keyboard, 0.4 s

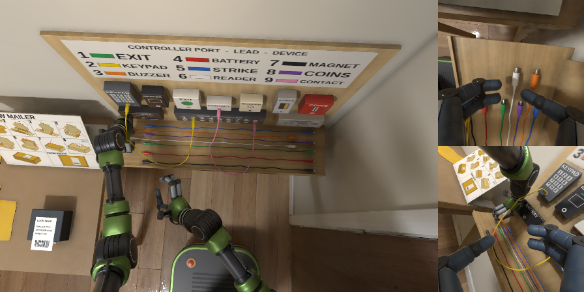R -221 1096 118, -59 21 78, 47 -70 54, 48, tips 0 -33 130, 12 32 131, -12 32 131. L -369 1239 308, 0 100 0, 6 0 100, 27, tips 0 23 130, 12 -22 131, -12 -22 130. Base. Camera 1268, -2 98 22, 100 2 0

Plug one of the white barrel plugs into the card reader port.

L> f20 w2
